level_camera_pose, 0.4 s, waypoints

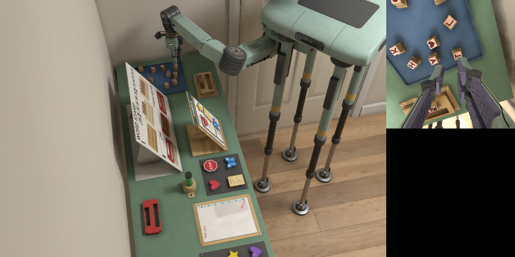R -153 1421 1547, 1 100 0, 24 0 97, 21. Base. Camera 2316, -4 79 62, 100 5 0
R462855637501600500524500597021 B500500500

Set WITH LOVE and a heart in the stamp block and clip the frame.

R460863641501600500498500600021
